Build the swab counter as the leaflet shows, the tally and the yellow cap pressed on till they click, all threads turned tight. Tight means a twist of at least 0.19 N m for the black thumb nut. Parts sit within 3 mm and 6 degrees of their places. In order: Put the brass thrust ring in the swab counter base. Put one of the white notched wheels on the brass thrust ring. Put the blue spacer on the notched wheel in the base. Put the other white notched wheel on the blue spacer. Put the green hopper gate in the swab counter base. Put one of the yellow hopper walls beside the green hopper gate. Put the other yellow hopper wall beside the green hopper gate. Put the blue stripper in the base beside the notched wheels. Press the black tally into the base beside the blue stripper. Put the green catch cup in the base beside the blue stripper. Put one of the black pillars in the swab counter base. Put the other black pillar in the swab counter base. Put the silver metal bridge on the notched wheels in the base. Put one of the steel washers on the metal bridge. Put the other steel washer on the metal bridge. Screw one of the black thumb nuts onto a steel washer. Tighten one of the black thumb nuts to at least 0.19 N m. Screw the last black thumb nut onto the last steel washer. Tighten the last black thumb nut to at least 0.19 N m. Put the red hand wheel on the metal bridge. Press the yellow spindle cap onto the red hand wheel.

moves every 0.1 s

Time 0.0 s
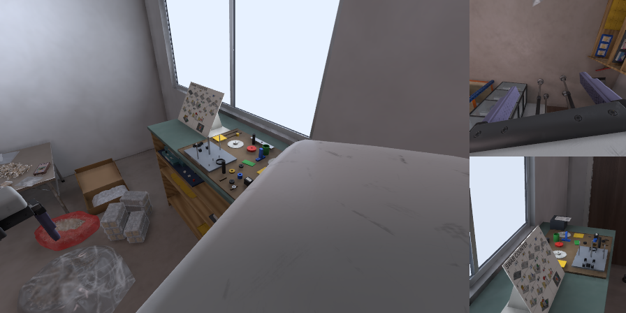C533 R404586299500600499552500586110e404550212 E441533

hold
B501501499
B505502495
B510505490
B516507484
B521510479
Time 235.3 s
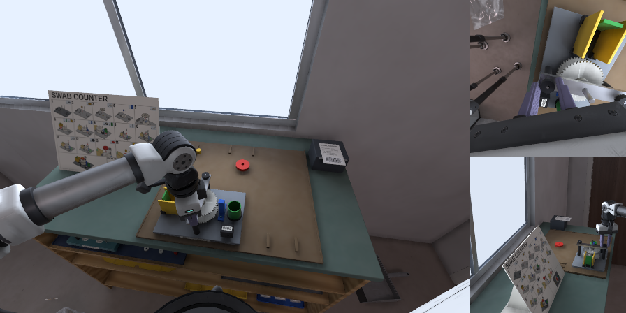C544 R473619319500600499459501591030e408555257 E480543

R500500500500445500500
R500500500500445500500
R500500500500445500500
R500500500500444500500e504486498
R500500500500444500500e498502499
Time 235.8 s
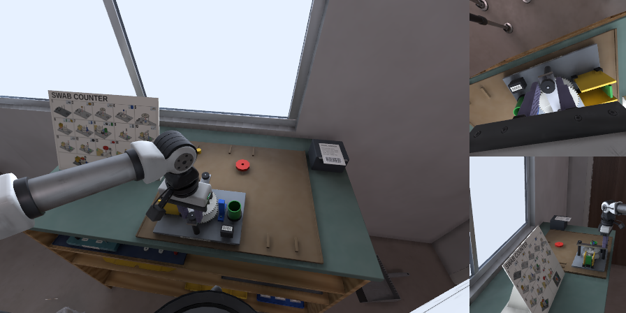C544 R473620319500600499402500517030e411546256 E480543

R500500500500445500500
R500500501500445500500e501494499
R500499500500445500500e499502499
R500500500500445500500
R500500500500445500500e500501500
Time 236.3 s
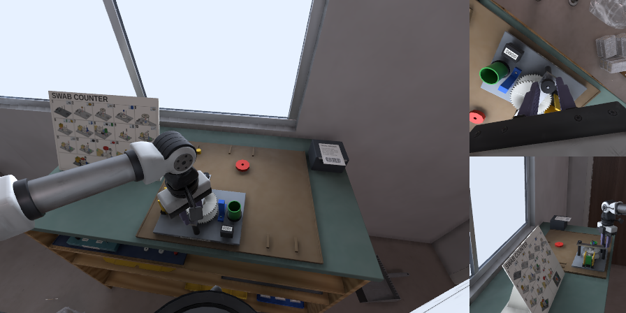C544 R474620319500600499430500428030e410547256 E480543

R500500500500444500500e499504501
R500500500500445500500
R500500500500445500500
R500500500500445500500e507482499
R500500500500456500500
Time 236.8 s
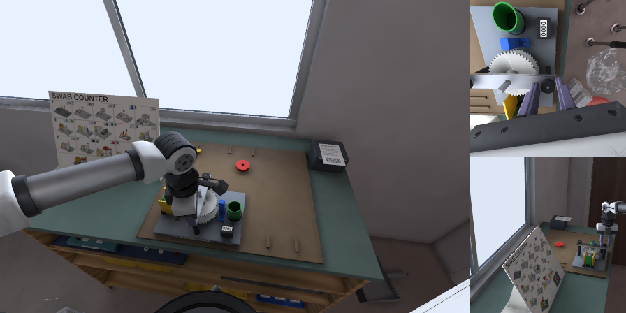C544 R473620319500600500520500402030e412543256 E480543

R500500500500477500500
R500500500
hold
R500500500500500500492
hold
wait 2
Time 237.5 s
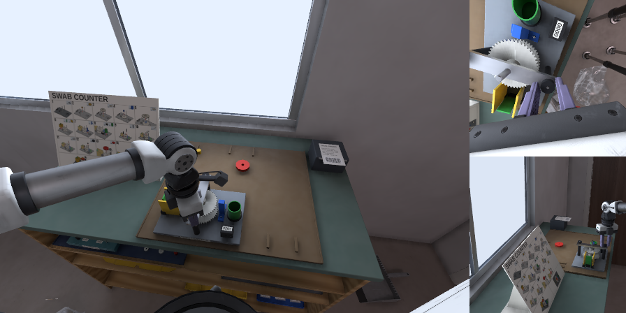C544 R473620319500600500540500408024e412541256 E480543

hold
R500500500500500500492
hold
hold
R500500500500512500500
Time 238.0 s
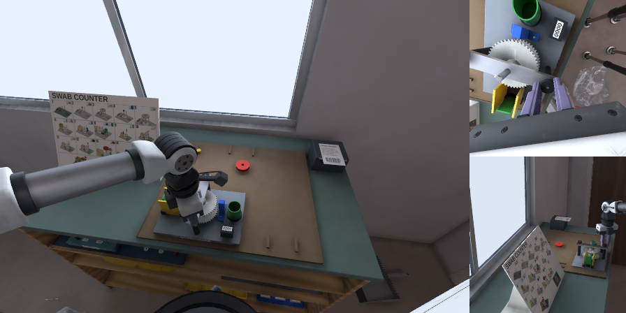C544 R473620319500600500539500408023e412541256 E480543

R500500500500533500500
R500500500500549500500
R500500500500554500500e493521502
R500500500500555500500
R500500500500555500500
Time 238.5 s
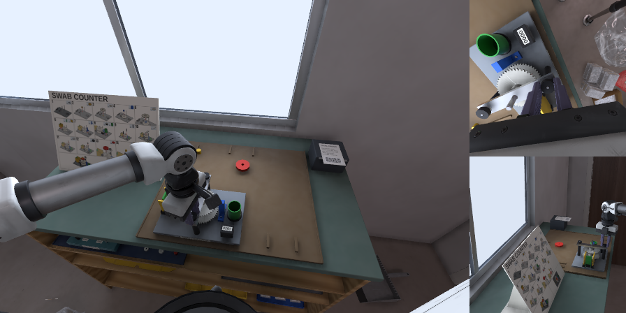C544 R474620319500600500455500411022e410549256 E480543

R500500500500556500500
R500500500500556500500
R500500500500555500500e496519503
R500500500500555500500
R500500500500555500500
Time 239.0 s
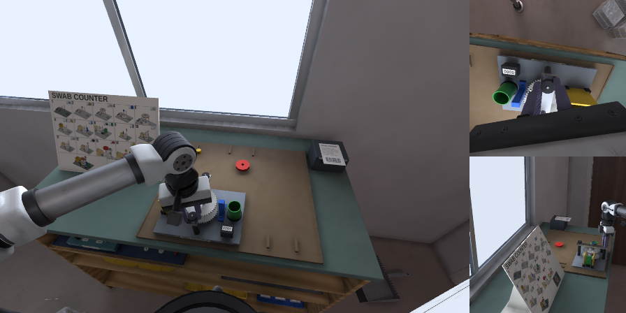C544 R473620319500600499401500487022e408558258 E480543

R500500500501555500500
R500500500501556500500
R500500500500556500500
R500500500500555500500e498518503
R501500500500555500500
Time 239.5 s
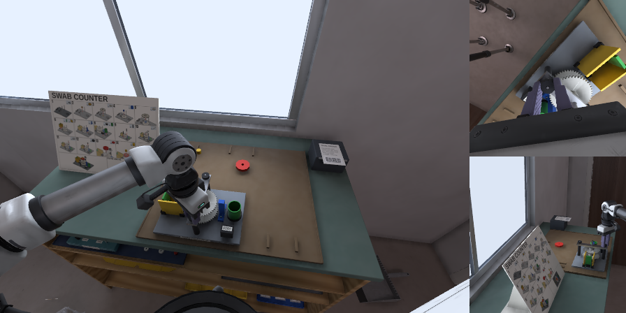C544 R473620319500600499434501575022e407565259 E480543

R501500500500556500500
R501500500500556500500
R501500500500555500500
R501500500500555500500
R501500500500555500500
